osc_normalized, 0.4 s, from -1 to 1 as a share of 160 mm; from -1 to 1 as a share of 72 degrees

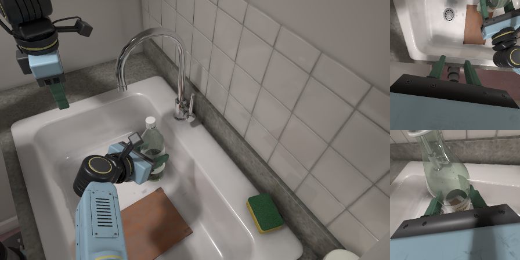R 538 -89 107, 79 33 -52, 39 -92 2, 58. L 379 24 291, 0 0 -100, -13 -99 0, 45. Camera 365 -490 709, 39 52 -76, 84 -53 7

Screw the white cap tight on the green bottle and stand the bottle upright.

[0.567, -0.196, 0.039, 0.001, -0.002, -0.167, 0.05, 0.000, 0.000, 0.000, 0.000, 0.000, 0.000, 0.19]
